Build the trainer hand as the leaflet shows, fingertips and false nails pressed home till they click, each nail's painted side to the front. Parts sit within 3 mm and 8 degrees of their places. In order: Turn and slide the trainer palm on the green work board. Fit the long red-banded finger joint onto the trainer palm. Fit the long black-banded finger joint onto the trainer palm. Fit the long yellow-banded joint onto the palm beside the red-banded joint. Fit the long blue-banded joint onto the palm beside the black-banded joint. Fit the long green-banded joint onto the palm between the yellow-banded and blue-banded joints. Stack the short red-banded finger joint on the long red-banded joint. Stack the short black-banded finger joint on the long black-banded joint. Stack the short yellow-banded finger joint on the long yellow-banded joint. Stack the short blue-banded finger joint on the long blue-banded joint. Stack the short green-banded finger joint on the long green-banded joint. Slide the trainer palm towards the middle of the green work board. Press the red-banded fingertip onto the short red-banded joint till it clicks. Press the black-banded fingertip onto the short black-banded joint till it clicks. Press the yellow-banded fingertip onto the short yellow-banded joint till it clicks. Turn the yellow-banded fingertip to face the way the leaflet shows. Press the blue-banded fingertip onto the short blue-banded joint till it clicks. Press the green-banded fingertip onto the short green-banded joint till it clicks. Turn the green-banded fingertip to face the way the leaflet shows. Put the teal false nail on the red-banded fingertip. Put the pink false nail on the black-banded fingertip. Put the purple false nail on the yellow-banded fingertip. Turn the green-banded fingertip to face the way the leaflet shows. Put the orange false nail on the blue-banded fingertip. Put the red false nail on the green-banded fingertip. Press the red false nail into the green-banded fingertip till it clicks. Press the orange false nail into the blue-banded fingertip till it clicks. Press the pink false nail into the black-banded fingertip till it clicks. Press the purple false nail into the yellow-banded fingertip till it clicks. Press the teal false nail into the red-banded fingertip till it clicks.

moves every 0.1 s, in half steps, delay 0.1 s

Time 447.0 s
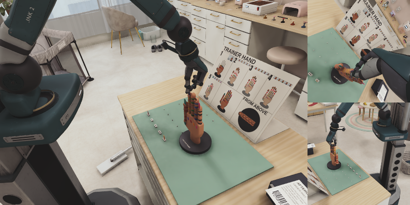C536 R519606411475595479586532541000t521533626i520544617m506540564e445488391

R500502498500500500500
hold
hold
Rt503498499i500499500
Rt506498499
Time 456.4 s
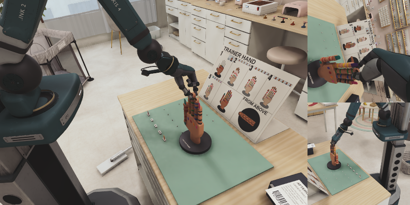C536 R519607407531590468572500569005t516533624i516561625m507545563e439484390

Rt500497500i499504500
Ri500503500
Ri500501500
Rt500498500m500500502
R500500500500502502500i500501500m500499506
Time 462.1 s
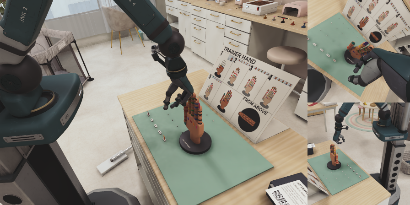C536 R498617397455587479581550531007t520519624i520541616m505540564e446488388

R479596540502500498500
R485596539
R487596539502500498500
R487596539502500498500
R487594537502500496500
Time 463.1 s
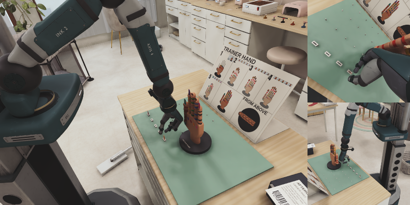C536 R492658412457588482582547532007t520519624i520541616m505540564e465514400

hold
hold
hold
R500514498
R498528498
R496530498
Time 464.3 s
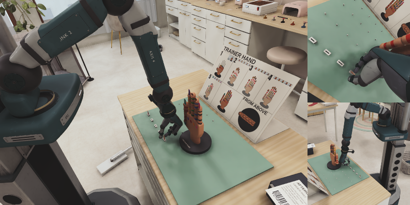C536 R491663412457588482582547532007t520519625i520541616m505540564e468519401

Rt497502501
hold
Rt499502501
Rt500502501
Rt500503501
Rt501505500
Rt501506500
Rt501507499
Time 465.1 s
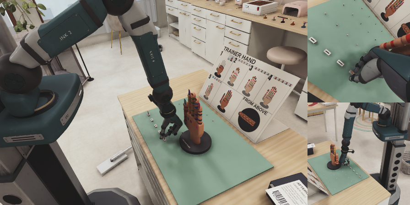C536 R491663412457588482582547532001t518524626i520541616m505540564e468519401

Rt501506499
Rt501507499
Rt500505500
Rt501503500
Rt501503500i500499500
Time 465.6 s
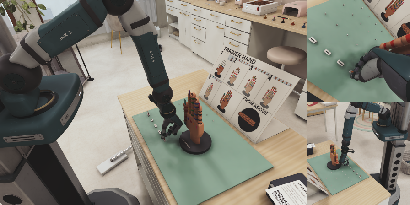C536 R491663412457588482582547532000t519530626i521542616m505540564e468519401

R500500500t501506499i499498499
R500494500t501507499
R500488500
R500474500t501507499
R500460500
R502436500
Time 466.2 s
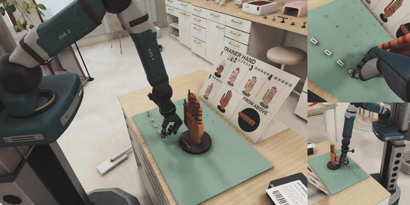C536 R491660412457588482582547532000t519532626i519543617m505540564e466514400

R502414500
R506398497500502500500
R508394497
R512394495500502500500
R516394495500502498500
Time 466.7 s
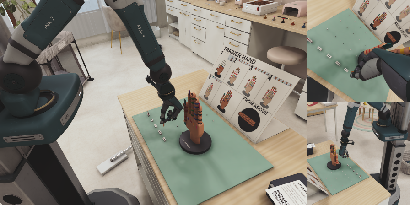C536 R492636411458589482583546532000t519532626i519543617m505540564e452495396

R517396492500502498500
R523396492500502498500
R533398489502504496500
R543406484501506494500
R562424476501508492500
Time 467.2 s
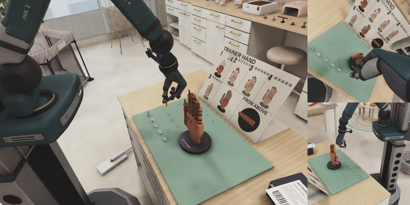C536 R499609409461591484586542530000t519532626i519543617m505540564e438483390

R578446471501508490500
R586470470501508488500
R584490470501508486500
R564502476501506488500
R543508482
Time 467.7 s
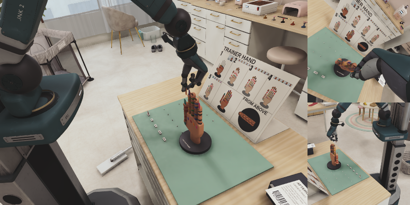C536 R519599403469594488591533524000t519532626i519543617m505540564e442485387

R519506490500500496500
hold
R500500498500500498500
hold
hold
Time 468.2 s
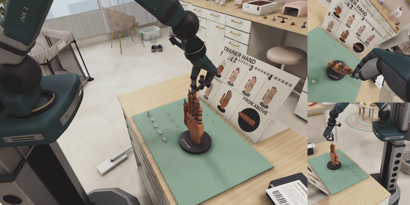C536 R523600401471595489592531523000t519532626i519543617m505540564e444486386

hold
R498506500498494500500
R498512502496486502500
R500514502496488502500
R502512502
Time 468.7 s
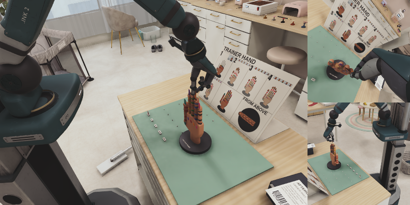C536 R523602401471595485590532529000t519532626i519543617m505540564e445487387

R504512500
R504514502
R502514502
R500512500
R500508498
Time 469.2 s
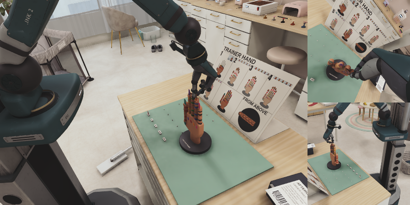C536 R523605401471594484590532529000t519532626i519543617m505540564e447489387

hold
R500502500
hold
Rt502498499i500499500
Rt505497500i500498500
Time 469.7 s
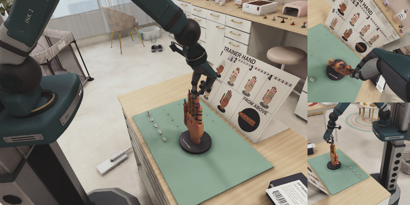C536 R523606401471595485590532529000t520531626i519543617m505540564e447489387

Rt506498500
Rt506496500
Rt505497500i500500501
Rt502498499i500502501
Rt498496500i500503502
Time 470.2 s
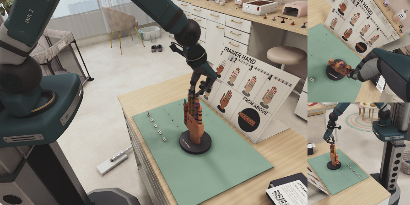C536 R523606401471595484590532529000t527526626i519542617m505540564e447489387

Rt496496500i500502500
Rt495496500
Rt496497500
Rt497497499
Rt498497499
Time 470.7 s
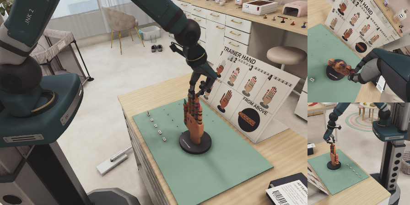C536 R523606401471595484590532529006t521521626i519544617m505540564e447489387

Rt498496499
R500496500t499497500
R500478500
R500460502
R489460513
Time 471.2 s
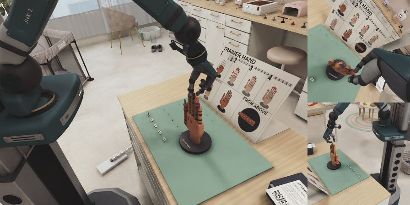C536 R523602402471595485590532529009t520517625i519544617m505540564e445488387

R476474528502500504500
R460492548503502506500
R447508563505502506500
R440530570505500506500
R438550572503500508500
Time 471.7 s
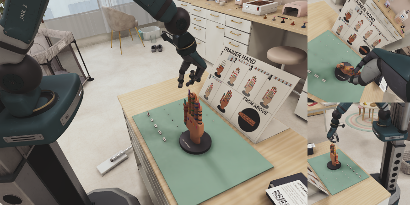C536 R512601414468594487589534529010t520517625i519544617m505540564e440485391

R442564569503500508500
R444570565503500508500
R445572563503500506500
R447574563503498506500
R447576563503498506500
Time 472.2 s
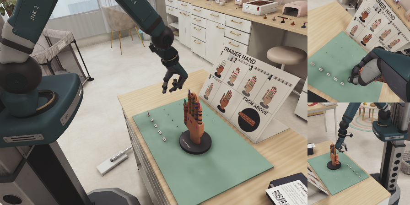C536 R498619430462592489586540531010t520517625i519544617m505540564e444490401

R449576561502498504500
R449578561502498504500
R449578559501498506500
R449578561501498506500
R449578559500498504500
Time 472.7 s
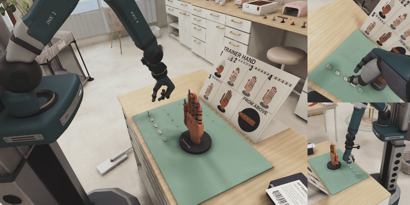C536 R485639446457590489584544533010t520517625i519544617m505540564e450502415

R449576559500498504500
R453572556500498504500
R462562544500498502500
R473548531500498502500
R485526517
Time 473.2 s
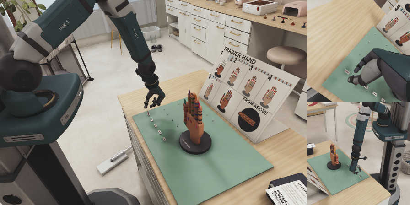C536 R474657458454588488581547535010t520517625i519544617m505540564e451515428

hold
R498500500
hold
hold
hold
R500514500
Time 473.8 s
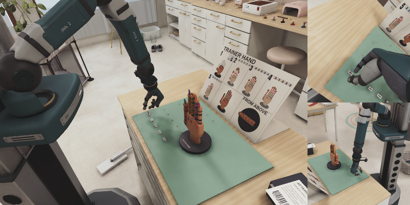C536 R473658459454588488581547535010t520517625i519544617m505540564e451516429

R500528500
R498530498
R498520498
R496510498
R498504498
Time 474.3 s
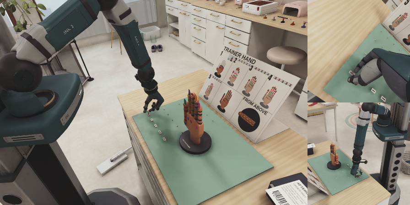C536 R473663458454588488581547535010t520517625i519544617m505540564e452521431

hold
hold
hold
Rt498505500i501498498
Rt497503501
Rt497503501
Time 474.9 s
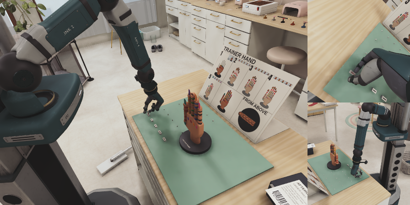C536 R473664458454588488581547535006t518520626i520542616m505540564e452521431

Rt499504501i500499500
Rt500506500
Rt501507499
Rt501508499
hold
